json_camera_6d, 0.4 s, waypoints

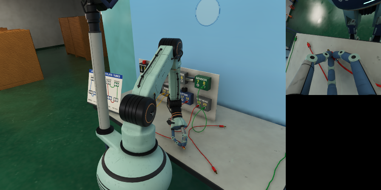R 217 274 1038, 10 91 -40, -26 41 87, 5, tips 0 -12 147, 8 1 142, -12 -1 144. Base. Camera 738, -7 -91 -41
{"arm": {"position": [0.217, 0.274, 1.038], "rotation": [-0.961, -0.022, -0.277, -0.261, 0.414, 0.872], "gripper": 0.005, "thumb": [0.000, -0.012, 0.147], "index": [0.008, 0.001, 0.142], "middle": [-0.012, -0.001, 0.144]}, "base": [0.000, 0.000, 0.000]}

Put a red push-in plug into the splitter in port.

{"arm": {"position": [0.195, 0.229, 1.062], "rotation": [-0.841, 0.076, -0.536, -0.444, 0.471, 0.763], "gripper": 0.007, "thumb": [0.000, -0.008, 0.145], "index": [-0.014, -0.005, 0.127], "middle": [0.010, -0.005, 0.130]}, "base": [0.000, 0.000, 0.000]}
